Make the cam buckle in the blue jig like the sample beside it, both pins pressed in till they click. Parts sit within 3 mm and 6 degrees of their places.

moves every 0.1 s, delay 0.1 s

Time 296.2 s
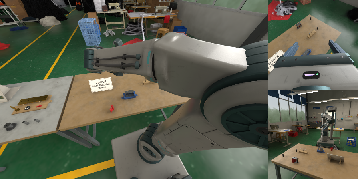C549 R498574358549558565583491445110e537520268

hold
R497503500
R491507499501499499500
R481516499503499497500
R471525498504498496500
R465533497504497496500
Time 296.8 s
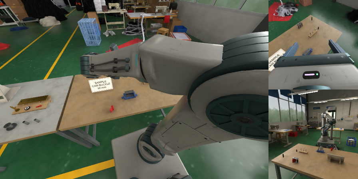C549 R490581358550554568584491446110e530519273

R464538494504496497460
R466542492503495498460
R468543490502495499460
R470545488501494500464
R473546486500494501500
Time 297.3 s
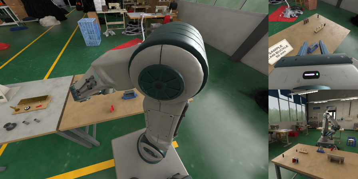C549 R471604353545549575588490453034e510521285

R476547483499494502500
R478548481498494504500
R480548479497495505500
R482548477496495505500
R484545477496495505500
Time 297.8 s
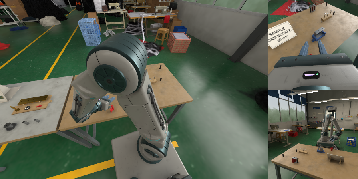C549 R460630342534554577593495462034e491527291

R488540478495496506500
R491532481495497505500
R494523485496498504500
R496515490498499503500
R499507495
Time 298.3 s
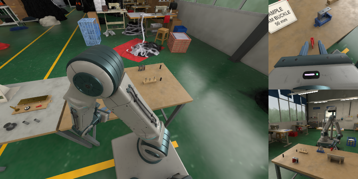C549 R455646333526561575594500467034e481532293

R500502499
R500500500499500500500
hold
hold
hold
